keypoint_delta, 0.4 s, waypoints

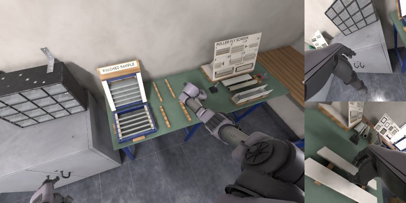R 344 859 558, 4 100 1, 95 -4 32, 37, tips 15 21 124, 23 73 126, 5 73 125, -11 40 66, -27 38 59. L -378 670 -27, 0 100 0, 74 0 -67, 96, tips 15 12 123, 26 -105 124, 5 -106 125, -16 -106 122, -40 -102 103. Base. Head -48 58. Camera 887, 0 85 53, 100 0 0

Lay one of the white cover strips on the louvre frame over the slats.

R500504499497500500506500503t500500500i500500500m500500500r500500500l500500500 L500500500 B500500500 E501500
